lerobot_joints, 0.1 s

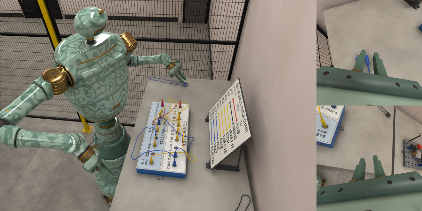R joints 81 83 -95 123 -144 45 -12, 478 -347 187, 68 18 -71, 66 -55 50, 22. L joints -36 18 52 112 -128 61 112, 256 565 64, 76 10 -64, -4 -98 -20, 22. Torso joints 408. Base. Camera 961 -602 1024, -47 58 -67, 79 62 -2
{"right_j1.pos": 81.0, "right_j2.pos": 83.0, "right_j3.pos": -95.1, "right_j4.pos": 123.3, "right_j5.pos": -144.3, "right_j6.pos": 44.6, "right_j7.pos": -11.6, "right_grip.pos": 20, "left_j1.pos": -35.8, "left_j2.pos": 18.1, "left_j3.pos": 52.4, "left_j4.pos": 112.0, "left_j5.pos": -127.6, "left_j6.pos": 60.6, "left_j7.pos": 111.7, "left_grip.pos": 20, "t1.pos": 408.0, "forward.pos": 0.0, "left.pos": 0.0, "turn_left.pos": 0.0}

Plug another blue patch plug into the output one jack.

{"right_j1.pos": 81.0, "right_j2.pos": 83.0, "right_j3.pos": -95.1, "right_j4.pos": 123.3, "right_j5.pos": -144.3, "right_j6.pos": 44.6, "right_j7.pos": -11.6, "right_grip.pos": 20, "left_j1.pos": -32.3, "left_j2.pos": 16.6, "left_j3.pos": 54.3, "left_j4.pos": 111.8, "left_j5.pos": -137.5, "left_j6.pos": 64.1, "left_j7.pos": 127.9, "left_grip.pos": 20, "t1.pos": 408.0, "forward.pos": 0.0, "left.pos": 0.0, "turn_left.pos": 0.0}
